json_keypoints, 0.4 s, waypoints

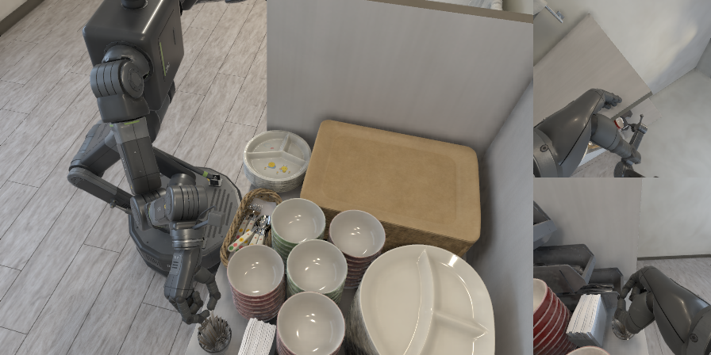R 347 -696 208, 54 -35 -77, -45 -89 8, 0, tips 18 37 107, 19 53 108, 7 43 71, -10 40 63, -22 39 57. L 344 53 443, -38 -92 6, -93 37 -4, 96, tips 15 12 123, 21 -106 124, 4 -106 125, -13 -107 122, -28 -104 102. Camera 492 -954 983, -8 61 -78, 99 13 0
{"right": {"points": [281.8, -654.3, 299.9, 351.3, -687.0, 207.2, 342.3, -704.8, 208.9], "thumb": [17.7, 37.5, 106.6], "index": [18.9, 53.3, 107.9], "middle": [6.7, 43.3, 71.2], "ring": [-9.7, 40.2, 63.0], "little": [-21.5, 39.2, 56.9]}, "left": {"points": [388.7, 163.7, 435.5, 289.9, 74.5, 441.0, 397.3, 31.1, 445.2], "thumb": [15.0, 11.9, 123.1], "index": [21.1, -105.6, 124.2], "middle": [4.0, -106.2, 125.3], "ring": [-12.6, -106.9, 121.5], "little": [-28.2, -104.4, 102.2]}}

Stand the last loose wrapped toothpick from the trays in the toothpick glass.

{"right": {"points": [283.2, -657.1, 251.7, 352.7, -687.4, 158.1, 342.9, -705.3, 158.8], "thumb": [18.0, 38.4, 105.6], "index": [18.9, 51.6, 107.0], "middle": [6.6, 43.4, 71.4], "ring": [-9.8, 40.3, 63.0], "little": [-21.2, 39.1, 57.6]}, "left": {"points": [388.6, 163.8, 435.0, 289.8, 74.6, 440.7, 397.3, 31.1, 445.0]}}
